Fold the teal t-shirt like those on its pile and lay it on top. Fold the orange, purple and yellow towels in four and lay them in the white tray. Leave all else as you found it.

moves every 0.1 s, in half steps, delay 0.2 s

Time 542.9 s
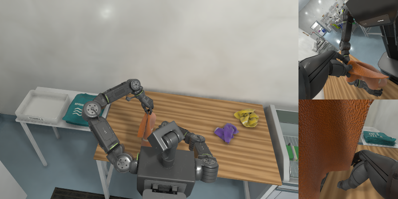C545 R510878506478581446407500537059t513503604i518575606m503575605r489575602l476577591e580816469 L505782503500600500410500543000t520450600i516439605m504467602r489455602l476453592e427742465

hold
hold
hold
hold
hold
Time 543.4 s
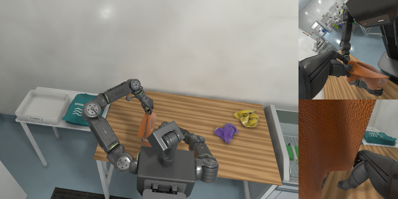C545 R510879505478581446407500537059t513503604i518575606m503575605r489575602l476577591e580816469 L505782503500600500410500543000t520450600i516439605m504467602r489455602l476453592e427742465

hold
Rt500506500i500496500m500495500r500496500l500492501
hold
Rt500506500i500496500m500495500r500496500l500492501
Rt500505500i500496500m500495500r500495500l500494500
Rt500505500i500496500m500495500r500495500l500495500
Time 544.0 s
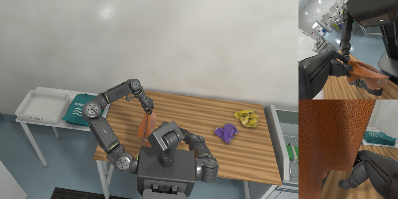C545 R510879505478581446407500538052t513507604i518572606m503571605r489573602l476571592e580816469 L505782503500600500410500543000t520450600i516439605m504467602r489455602l476453592e427742465

Ri500495500m500495500r500495500l500495500
Rt500504500i500495500m500495500r500495500l500495500
Rt500504500i500495500m500495500r500495500l500495500
Rt500504500i500494500m500495500r500495500l501495500
Rt500504500i500494500m500495500r500494500l501495500
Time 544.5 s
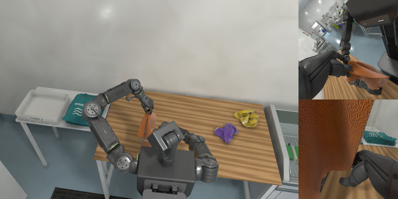C545 R510879505478581446407500538039t513513604i518566606m503564605r490566602l476563592e580816469 L505782503500600500410500543000t520450600i516439605m504467602r489455602l476453592e427742465

Rt500504500i500494500m500495500r500494500l500495500
Rt500504500i500494500m500495500r500494500l500495500
Rt500504500i500494500m500495500r500494500l500495500
Rt500504500i500494500m500495500r500494500l500495500
Rt499505500i500494500m500495500r500494500l500495500
